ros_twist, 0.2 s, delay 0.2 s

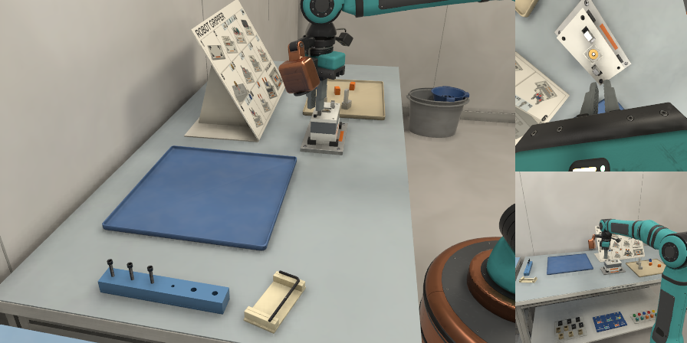R 590 225 107, 0 0 -100, -98 22 -1, 12. Camera 254 1189 495, 39 -78 -48, -90 -44 -2

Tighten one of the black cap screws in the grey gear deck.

twist: {linear: {x: 0.000, y: 0.001, z: -0.036}, angular: {x: 0.00, y: 0.00, z: 0.64}}
gripper: {position: 0.012}
